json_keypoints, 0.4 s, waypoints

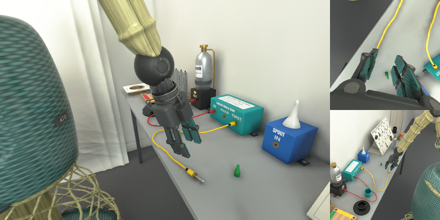R 569 -50 92, 29 10 -95, 64 72 27, 45. Camera 540 -441 365, -6 92 -39, 100 3 -7
{"arm": {"points": [534.2, -61.7, 206.6, 548.2, -72.9, 83.6, 589.3, -26.3, 101.0]}}

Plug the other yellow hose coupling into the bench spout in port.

{"arm": {"points": [514.7, -81.3, 195.4, 526.2, -90.3, 72.0, 572.9, -49.6, 90.3]}}
